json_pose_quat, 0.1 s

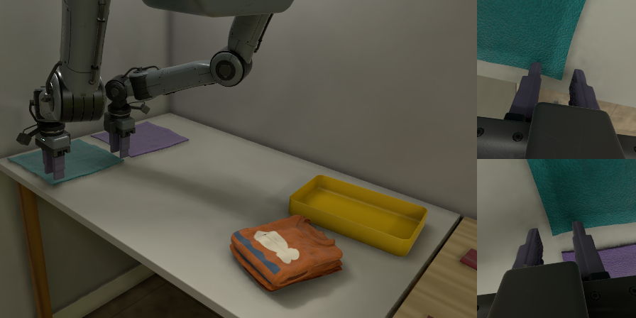R 489 -109 41, 8 -1 -100, 100 0 8, 37. L 491 113 41, 8 0 -100, -100 0 -8, 35. Base. Camera -602 693 612, 56 -73 -40, -78 -63 6
{"right": {"position": [0.489, -0.109, 0.041], "rotation": [0.031, 0.707, 0.706, 0.027], "gripper": 0.037}, "left": {"position": [0.491, 0.113, 0.041], "rotation": [0.029, -0.706, 0.707, -0.029], "gripper": 0.035}, "base": [0.000, 0.000, 0.000]}

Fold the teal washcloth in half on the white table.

{"right": {"position": [0.488, -0.108, 0.026], "rotation": [0.031, 0.707, 0.706, 0.028]}, "left": {"position": [0.490, 0.113, 0.025], "rotation": [0.030, -0.706, 0.707, -0.030]}}
